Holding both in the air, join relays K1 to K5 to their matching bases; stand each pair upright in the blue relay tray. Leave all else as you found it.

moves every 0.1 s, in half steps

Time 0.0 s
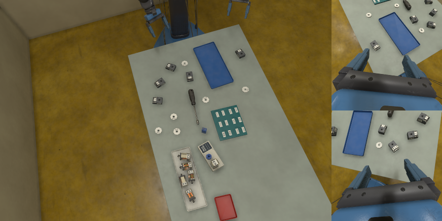C565 R467830526535580451419499441094e444792634 L582825543481573434407508536094e542793642

hold
B500501505
B501504516
B503508531
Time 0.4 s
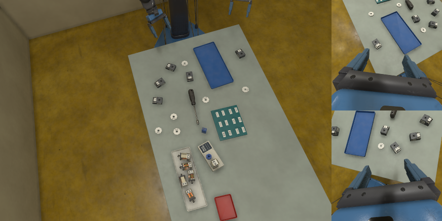C565 R472830525537580452421500438094e445792633 L586825546483573433406508532094e542793643

B504511545
B505514557
B505516565
B505517568
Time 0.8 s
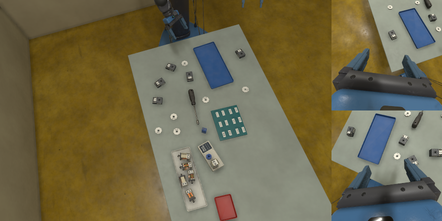C565 R501830521545580460434500425094e454792624 L610826563496573432401508515094e548793650

B505516568
B505515564
B504513556
B503511544
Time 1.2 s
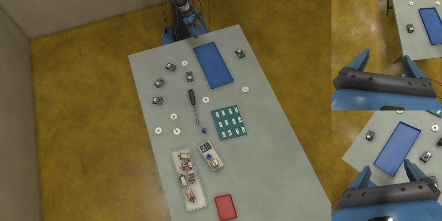C565 R530830524551580469449499414094e465792615 L630826585508573432400508496094e553793659

B503507530
B502503515
hold
hold
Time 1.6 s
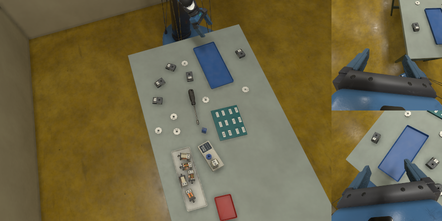C565 R537830525553580471452499412094e469792613 L634826590511573432401508492094e554793662

hold
hold
hold
hold
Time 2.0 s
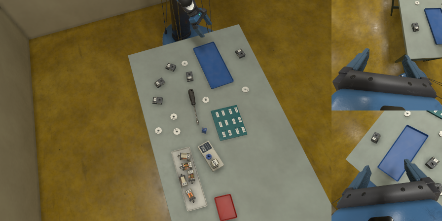C565 R536830525553580471452499412094e469792613 L633825590511573432401508492094e554793661

hold
hold
hold
R498502499
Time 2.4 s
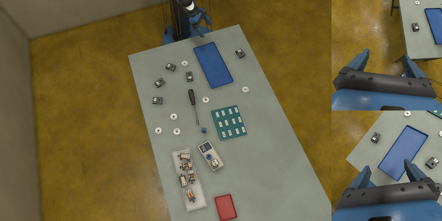C565 R536830525553580471452500412094e469792613 L633825590511573432401508492094e554793662

R500512500e500514500 L500512500e500514500
R502528501e500530500 L502530501e500530500
R502542501e500540500 L500544500e500540500
R500546500e499540502 L500546500e500540500
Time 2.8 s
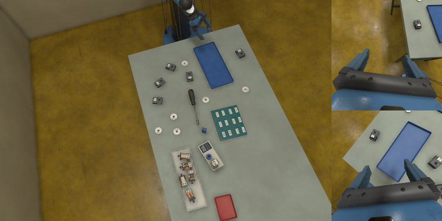C565 R536837525553580471452499412094e469798613 L633833590511573432401508492094e554798662

R500544500e499540502 L500544500e500540500
R498534499e500540500 L500534500e500540500
R500520500e501530498 L500520500e500530500
R500504500
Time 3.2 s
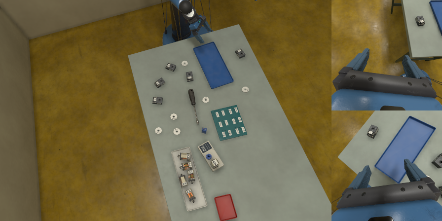C565 R536843525553580471452499412094e469806613 L633839590511573432401508492094e554806661

hold
hold
hold
R500502500496494502470 L497500501500506496460
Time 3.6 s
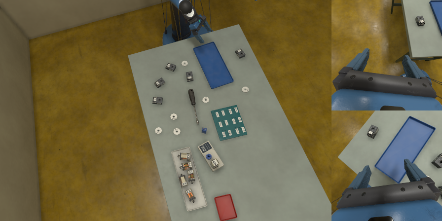C565 R536843525553580471453499412094e469806613 L633839590511573432401508493094e554806661

R500500500477464514500 L498500499505532470460
R500500500456434525500 L500498500507560443460
R500500500447420528500 L500498500510574431500
R499500502446418530500 L500500500511574429466
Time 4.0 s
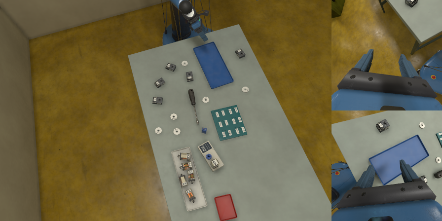C565 R536843525553580471503464407064e469806613 L633839590511573432420547537065e554806662

R500500500445418532500 L500500500510574431500
R500500500447418533500 L499500502510576431500
R500500500448416531500 L502500501511576429500
R500498500446416530500 L500500500511576429500
